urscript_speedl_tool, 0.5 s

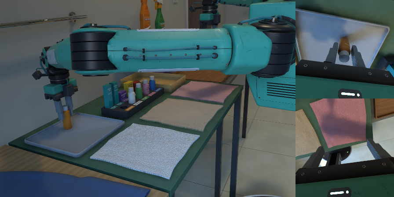R 269 184 1269, 0 100 0, 57 0 82, 110. L -314 364 912, 0 100 1, 48 -1 88, 34. Base. Camera 1173, -2 33 94, 100 6 0

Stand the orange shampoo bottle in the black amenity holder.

speedl(in_tool([0.000, 0.000, 0.000, 0.00, 0.00, 0.00]), a=5) # right
rq_move(0) # right
speedl(in_tool([0.000, 0.000, 0.000, 0.00, 0.00, 0.00]), a=5) # left
rq_move(199) # left
set_base([0.000, 0.000, 0.000])
